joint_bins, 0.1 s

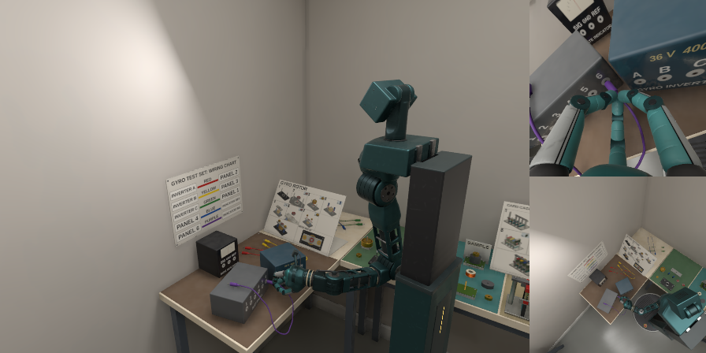R joints -71 -23 121 -84 -46 -125, 353 217 59, 82 9 -56, -42 -56 -71, 1, tips 0 -10 152, 8 5 152, -7 4 152. Torso joints 632. Base. Camera -456 961 867, 72 -62 -31, -67 -74 -4

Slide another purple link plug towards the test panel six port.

132 130 127 130 131 126 0 128 129 128 127 127 128 129 127 128 128 128 128 128
